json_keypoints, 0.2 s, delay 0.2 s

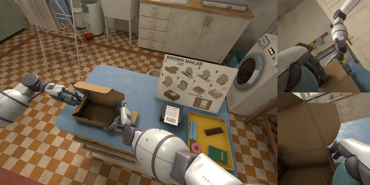R 749 -72 33, 2 76 -65, 100 -4 -2, 119, tips 23 -21 143, 30 148 141, 5 147 143. L 741 148 87, 3 -71 -70, -4 70 -71, 37, tips 21 -29 154, 30 -87 155, 6 -86 155. Base. Camera 443 -297 730, 60 14 -79, 28 -96 5
{"right": {"points": [746.7, -163.9, 110.8, 679.3, -69.4, 34.9, 818.2, -75.0, 31.9], "thumb": [22.6, -20.5, 143.0], "index": [30.3, 147.9, 141.0], "middle": [5.4, 147.1, 143.1]}, "left": {"points": [737.0, 233.3, 171.8, 739.6, 168.2, 67.0, 741.7, 128.2, 107.4], "thumb": [21.5, -29.4, 153.6], "index": [30.0, -86.9, 154.8], "middle": [5.8, -86.2, 154.6]}, "base": [0.0, 0.0, 0.000]}

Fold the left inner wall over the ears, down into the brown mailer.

{"right": {"points": [746.6, -164.0, 111.2, 679.3, -69.6, 35.1, 818.2, -75.2, 32.3], "thumb": [22.5, -19.8, 143.0], "index": [30.7, 147.2, 141.4], "middle": [5.5, 147.0, 143.2]}, "left": {"points": [739.2, 217.2, 166.5, 741.7, 157.2, 58.9, 743.8, 115.6, 96.9], "index": [30.0, -85.9, 154.8], "middle": [5.8, -86.1, 154.5]}, "base": [0.0, 0.1, 0.000]}
